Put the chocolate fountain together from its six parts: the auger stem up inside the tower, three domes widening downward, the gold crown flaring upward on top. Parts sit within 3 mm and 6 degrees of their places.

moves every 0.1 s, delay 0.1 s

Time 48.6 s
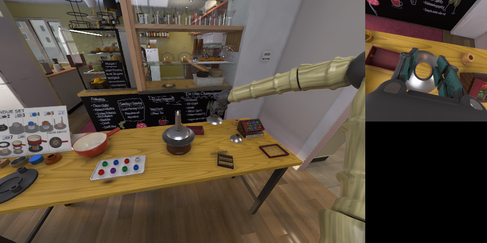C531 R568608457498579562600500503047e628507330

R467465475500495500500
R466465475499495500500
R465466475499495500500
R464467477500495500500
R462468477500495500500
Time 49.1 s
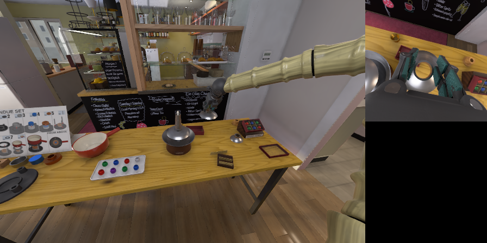C531 R548587442492579561599500513047e626497322

R462469477499495500500
R461470478499495500500
R460471479500495500500
R458472480500495501500
R456476480500495501500
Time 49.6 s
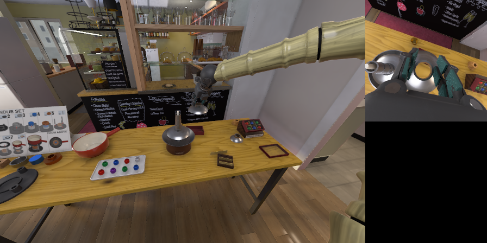C531 R527570430487579560598500522047e620488317

R455481480500495500500
R455488483500495500500
R458498486500496500500
R468513491500496500500
R479526495500496500500e483501510
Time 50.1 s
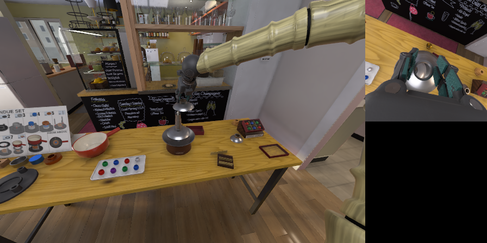C531 R503562420482579559595500530047e607482318

R490531498500497501500e489503509
R496527499e494504508
R499518498
R500509499
R500503500
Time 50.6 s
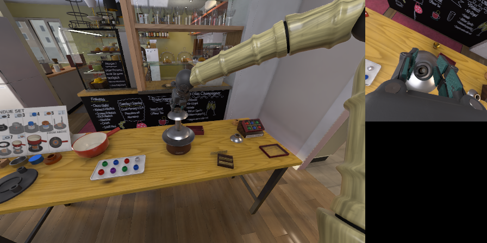C531 R497575418479579558594501534047e601483322

R500501500
R500501500
hold
hold
hold
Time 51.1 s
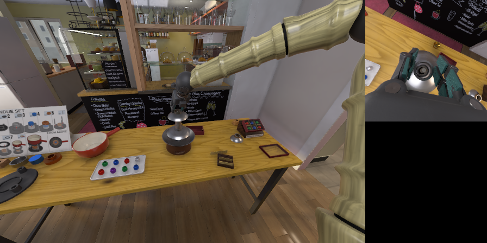C531 R497577418479579558594500534047e601483323

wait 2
R500504499501500498500
R499510499501500496500
R498517499502500494500
R497521499503500492500
R498518499502500493500
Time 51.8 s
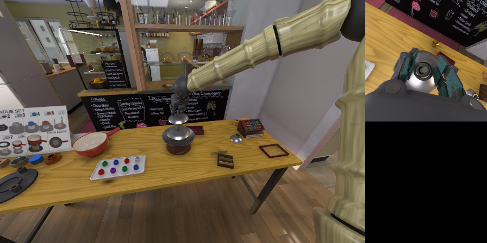C531 R497582418484579560594493534047e596482324

R498512499
R500509499501500499500
R501508499
R500505499
hold
